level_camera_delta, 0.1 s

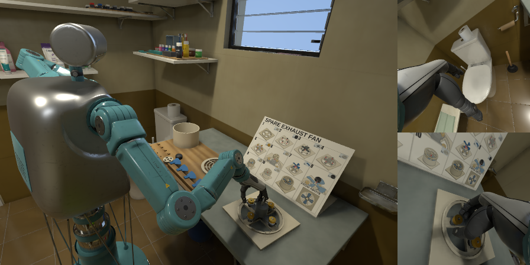R 234 580 620, 0 100 0, 100 0 -4, 36, tips 15 21 125, 24 72 126, 6 72 126. L -540 470 1222, 0 100 0, -28 0 -96, 96, tips 15 12 123, 21 -106 124, 4 -106 125. Base. Camera 627, 2 42 91, 100 -4 0

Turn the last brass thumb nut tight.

R500469500500500500499t500500500i500500500m500499500 L500500500 B500500500
